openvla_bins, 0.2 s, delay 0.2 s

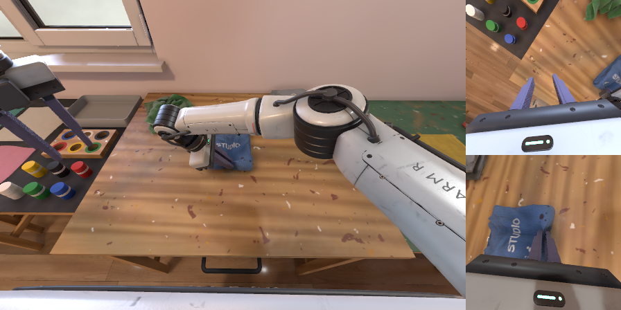R -13 29 575, 48 39 79, -1 90 -44, 8. L -359 -18 373, 0 64 77, 71 -54 45, 49. Base. Camera 1306, 0 -64 -77

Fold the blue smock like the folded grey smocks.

128 123 123 128 128 128 9 128 128 128 128 128 128 98 128 128 128
